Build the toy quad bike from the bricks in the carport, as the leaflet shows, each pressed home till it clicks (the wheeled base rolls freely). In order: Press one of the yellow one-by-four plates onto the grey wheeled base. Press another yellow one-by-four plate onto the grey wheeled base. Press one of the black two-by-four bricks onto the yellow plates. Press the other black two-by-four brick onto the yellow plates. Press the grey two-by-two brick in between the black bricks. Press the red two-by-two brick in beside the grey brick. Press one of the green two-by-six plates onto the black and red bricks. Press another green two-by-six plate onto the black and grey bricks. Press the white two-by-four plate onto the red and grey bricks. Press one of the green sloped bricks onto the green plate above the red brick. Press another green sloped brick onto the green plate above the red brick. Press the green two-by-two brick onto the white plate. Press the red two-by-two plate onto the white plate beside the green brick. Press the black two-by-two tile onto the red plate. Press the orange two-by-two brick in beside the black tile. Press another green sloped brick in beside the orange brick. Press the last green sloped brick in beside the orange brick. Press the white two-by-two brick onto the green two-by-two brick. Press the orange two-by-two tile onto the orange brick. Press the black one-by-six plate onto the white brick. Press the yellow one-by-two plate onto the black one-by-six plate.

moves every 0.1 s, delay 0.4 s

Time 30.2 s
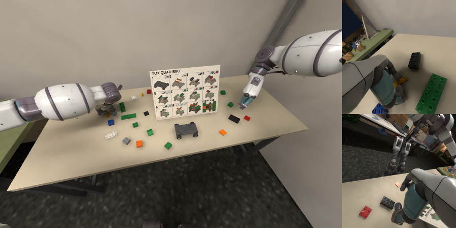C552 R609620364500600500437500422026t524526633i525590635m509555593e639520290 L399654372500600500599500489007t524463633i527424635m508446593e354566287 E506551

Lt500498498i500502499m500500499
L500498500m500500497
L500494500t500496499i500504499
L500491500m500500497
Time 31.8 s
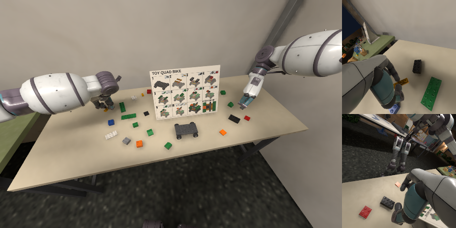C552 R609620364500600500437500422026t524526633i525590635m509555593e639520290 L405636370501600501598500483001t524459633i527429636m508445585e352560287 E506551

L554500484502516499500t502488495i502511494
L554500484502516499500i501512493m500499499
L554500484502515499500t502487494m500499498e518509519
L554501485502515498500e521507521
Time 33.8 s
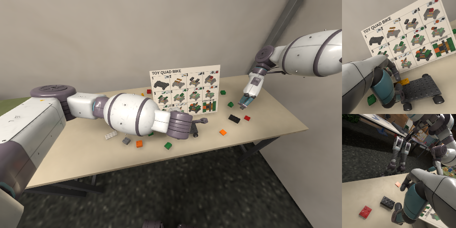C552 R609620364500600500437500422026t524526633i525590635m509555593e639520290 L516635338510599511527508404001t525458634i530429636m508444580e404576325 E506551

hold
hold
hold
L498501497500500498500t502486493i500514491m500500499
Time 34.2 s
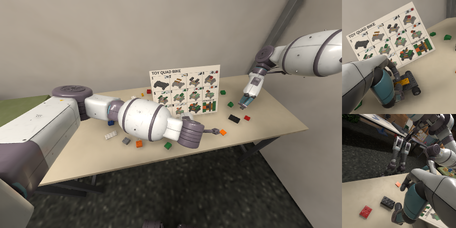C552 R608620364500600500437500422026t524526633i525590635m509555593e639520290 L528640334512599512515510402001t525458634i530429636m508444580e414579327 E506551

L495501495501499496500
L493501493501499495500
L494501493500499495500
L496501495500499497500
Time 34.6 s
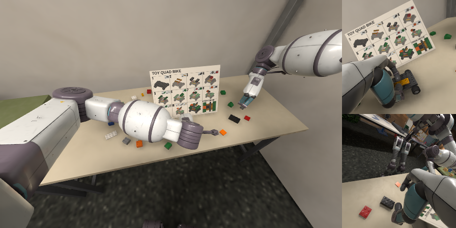C552 R609620364500600500437500422026t524526633i525590635m509555593e639520290 L528642334512599512515510402001t525458634i530429636m508444580e413580327 E506551

hold
hold
hold
L500501501494500499500e497494501
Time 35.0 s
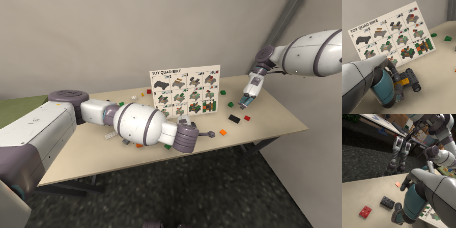C552 R609620364500600500437500422026t524526633i525590635m509555593e640520290 L526642332518598512517509402001t525458634i529429636m508445579e409582324 E506551

L500502502488501499500
L500501504485501498500
L500501503486500498500
L500501502491500499500
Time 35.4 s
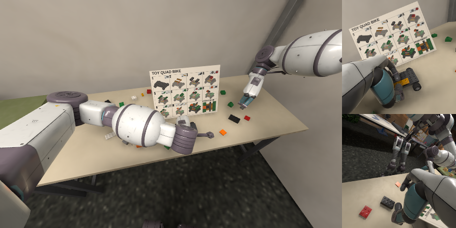C552 R609620364500600500437500422026t524526633i525590635m509555593e639520290 L525642331519597513518509402001t525458634i529429636m508445579e408583324 E506551

hold
L500504500
L500506500
L500506500
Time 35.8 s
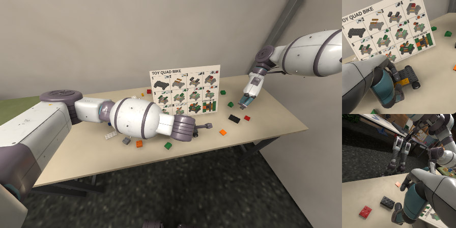C552 R609620364500600500437500422026t524526633i525590635m509555593e639520290 L526643331521598495518491402001t525458634i529429636m508445579e405581323 E506551

hold
hold
Lt504485492i501513493
L500501500501500500500
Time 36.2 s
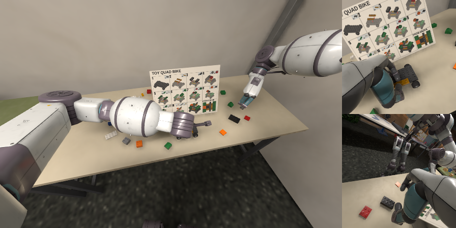C552 R609620364500600500437500422026t524526633i525590635m509555593e639520290 L526644331521597492517488402001t525459634i529429636m508445579e404581323 E506551

L500499499505501501500
L501498498510503502500e505498503
L501499499512502502500
L500501501512501502500
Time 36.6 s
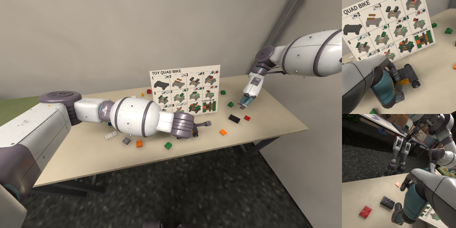C552 R609620364500600500437500422026t524526633i525590635m509555593e639520290 L526644332521597492517488402002t525459635i529430635m508445579e404581323 E506551

L499502501507500501500
L500501502503500500500
L500501503
hold
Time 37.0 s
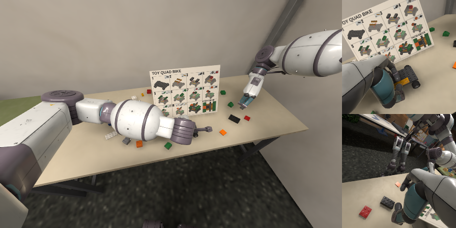C552 R609620364500600500437500422026t524526633i525590635m509555593e639520290 L526644332519598502515500401002t526459635i529430635m508445579e406581324 E506551

L500500501
L500500499
hold
L500501501
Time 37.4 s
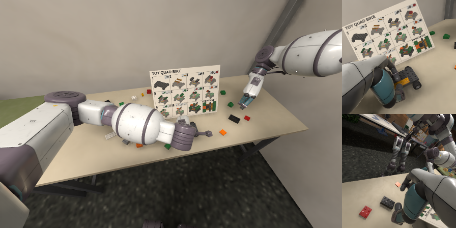C552 R609620364500600500437500422026t524526633i525590635m509555593e639520290 L526645333519598509514506401002t527459635i529430635m508445579e407582323 E506551

L500501502496500500500e498496501
L499501503493500499500e496493501
L499501503491500499500
L500501502492500499500
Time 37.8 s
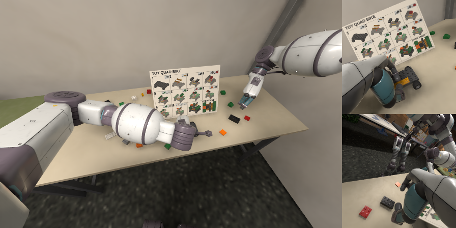C552 R609620364500600500437500422026t524526633i525590635m509555593e639520290 L526645333519598509515506401002t527459635i529430635m508445579e407582323 E506551

L500502502492500499500t501484491
L500502501493500499500
L499502499
L500503498498500500500
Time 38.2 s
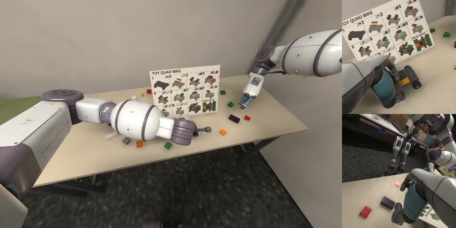C552 R609620364500600500437500422026t524526633i525590635m509555593e639520290 L526645333519598501515498401002t527460635i529430635m508445579e405580324 E506551

L500504498
L501505499
L500506499
hold
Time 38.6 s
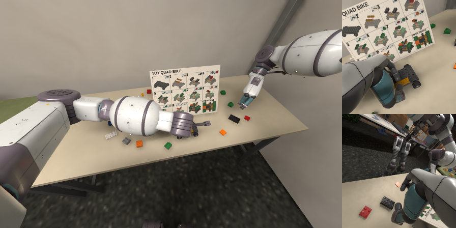C552 R609620364500600500437500422026t524526633i525590635m509555593e639520290 L526645333520598492515489402002t527460635i529430635m508445579e404580323 E506551

L500504499i500512494
L501503499
hold
Li502511495
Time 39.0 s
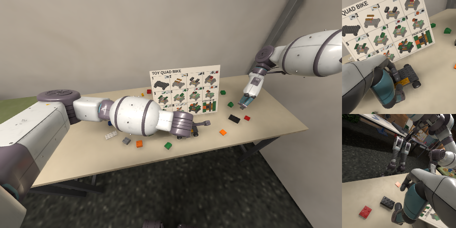C552 R609620364500600500437500422026t524526633i525590635m509555593e639520290 L526645333521598492515489402002t527460634i529431635m508445579e404580323 E506551

hold
hold
L500501499
L500499500
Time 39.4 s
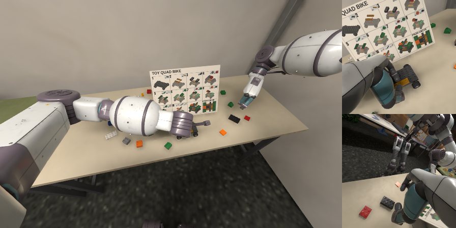C552 R609620364500600500437500422026t524526633i525590635m509555593e639520290 L526645333520598492515489402002t525460635i527430634m508445579e404580323 E506551

L501497500
L501496500
hold
hold
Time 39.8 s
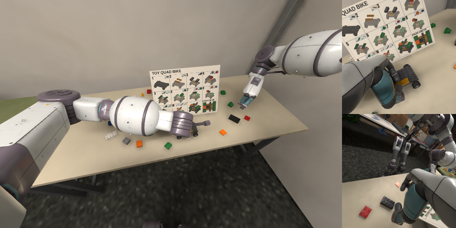C552 R609620364500600500437500422026t524526633i525590635m509555593e639520290 L525645333520598492515489402002t525460635i527430635m508445579e404580323 E506551

hold
hold
L500502500
L500503500
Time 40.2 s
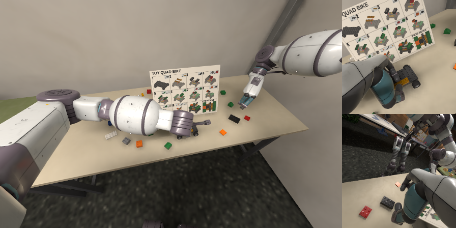C552 R609620364500600500437500422026t524526633i525590635m509555593e639520290 L526644333520598492515489402002t526460635i527430635m508445579e404580323 E506551

L500504500
L500503500
hold
hold
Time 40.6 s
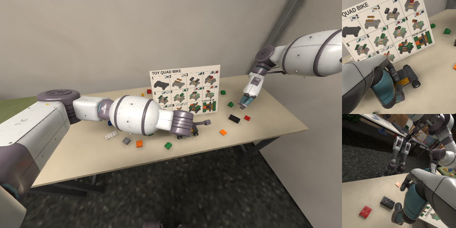C552 R609620364500600500437500422026t524526633i525590635m509555593e639520290 L526644333520598492515489402002t526460635i527430635m508445579e404580323 E506551

L500501500t501491496i501506498
Lt500500501i500501500
Lt500501500i500499500
L501500500
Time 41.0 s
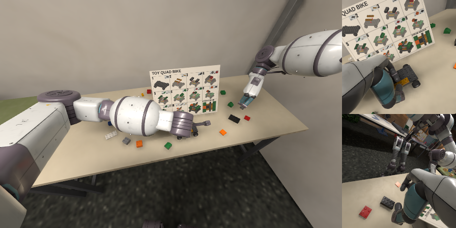C552 R609620364500600500437500422026t524526633i525590635m509555593e639520290 L526645333520598492515489402002t526460635i527430635m508445579e404580323 E506551

L501497499t500502500i500498500
L500493500t500502500i500498500e500494502
L500492501501500501500t499504499i499493500m500501505e502492504
L500494501503500502500t499504499i499491500m500500507
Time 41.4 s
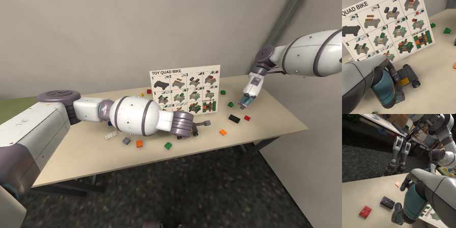C552 R609620364500600500437500422026t524526633i525590635m509555593e639520290 L526645333520598492515489402002t526460635i527430635m508445579e404580323 E506551

L500497501504500504500t499502499i499493500m500500507
L500497503505500505500t499500499m500500508
L501498503506500505500m500500506
L501499502506500505500m500500505
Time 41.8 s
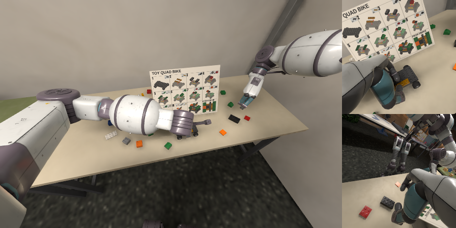C552 R609620364500600500437500422026t524526633i525590635m509555593e639520290 L526643333520598492515489402006t526463634i527427635m508445580e404579324 E506551

L501499502506500506500m500500503
L500499503506500506500
L501499503506500506500
L500499503506500505500
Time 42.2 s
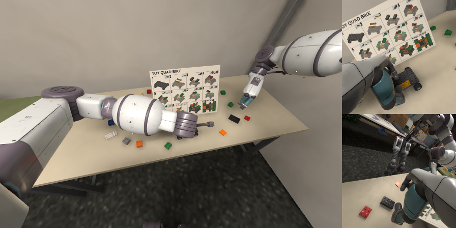C552 R609620364500600500437500422026t524526633i525590635m509555593e639520290 L526641334514599499515497401011t524464633i526420635m508445590e408578326 E506551

L500499503506500505500e513495506
L500500502505500505500
L501499503505500505500
L500500502504500504500
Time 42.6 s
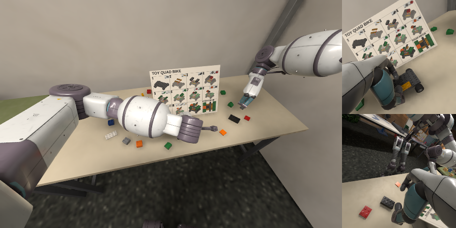C552 R609620364500600500437500422026t524526633i525590635m509555593e639520290 L525641336507599507515506401011t524464633i526420635m508445593e413577328 E506551

L501500501502500503500
hold
hold
hold
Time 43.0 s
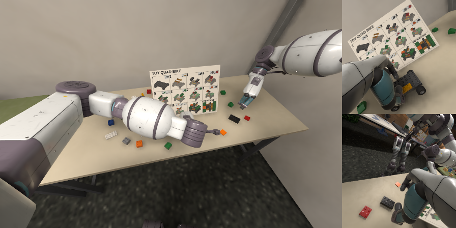C552 R609620364500600500437500422026t524526633i525590635m509555593e639520290 L525641337500599515514515402011t524464633i526420635m508445593e418576330 E506551

L499503501500498500500
L499506502500496500500
L500507501
L500507500
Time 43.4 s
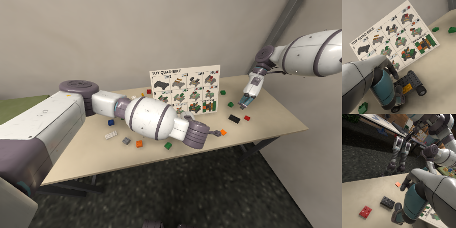C552 R609620364500600500437500422026t524526633i525590635m509555593e639520290 L525641338497599517513517402011t524464633i526420635m508445593e420576330 E506551

L499508500t500500501
L499510500
L500511501e501503499
L499513501t500502503e501502499
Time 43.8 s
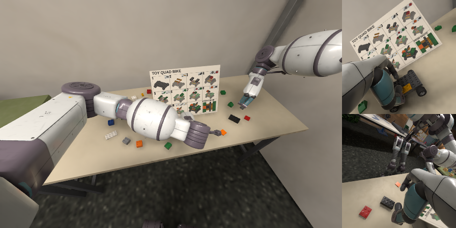C552 R609620364500600500437500422026t524526633i525590635m509555593e639520290 L525642338497599517517517403011t524464632i526420635m508445593e421577330 E506551

L499514502
L498516502t501504505
L498516503t501506506
Lt501507508
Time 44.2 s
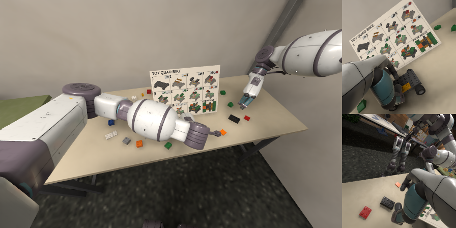C552 R609620364500600500437500422026t524526633i525590635m509555593e640520291 L526644338497599517517517403008t524461630i526420635m508445593e421578330 E506551

Lt502508509
Lt502509509
L498513503t502510509
L498510503t501511509
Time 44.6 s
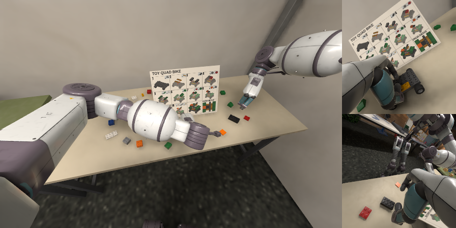C552 R609620365500600500437500422026t524526633i525590635m509555593e639521291 L526644338498599516517516403006t523460629i526420635m508445593e421579331 E506551

L498508503t501512510
L498506503t501512509
L498505501t501512508
L499504500
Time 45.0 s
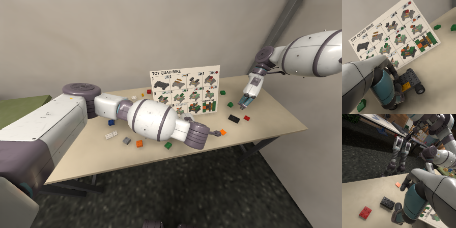C552 R609620364500600500437500422026t524526633i525590635m509555593e639521291 L526644338498599516517516403007t524460630i526420635m508445593e421578330 E506551

hold
Lt500510504
hold
Lt500509503
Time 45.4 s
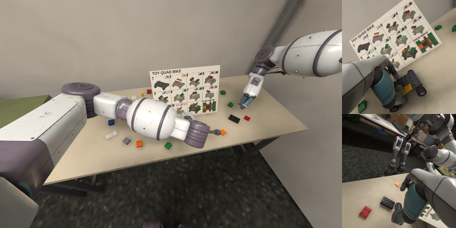C552 R609620364500600500437500422026t524526633i525590635m509555593e639520290 L525642338497599516517516403010t525463635i526420635m508445593e421578330 E506551

Lt500508502
L499506499501500500500
Lt500507502
R500499500 Lt500507502
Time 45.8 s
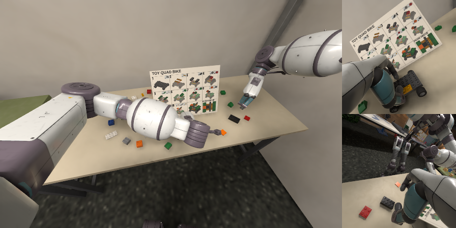C552 R609620364500600500437500422026t524526633i525590635m509555593e639520290 L525642338497599516517517403012t525465636i526420635m508445593e421578330 E506551

R500496500 Lt499506501
R500492501
R500487501 L500505499t499505501
R500479500
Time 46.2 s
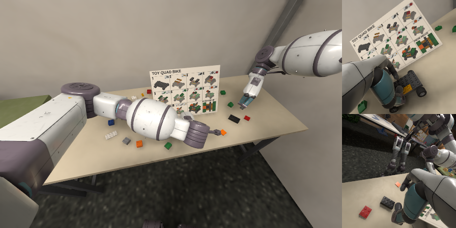C552 R609620364500600500437500422026t524526633i525590635m509555593e639520290 L525642338498599517517517403012t525466635i526420635m508445593e420578330 E506551

R500468500e508495490 Lt500504500
R500459500e508492489 Lt501503500
R501453500e505485490 Lt501502500
R500449501e501479492 Lt501502500
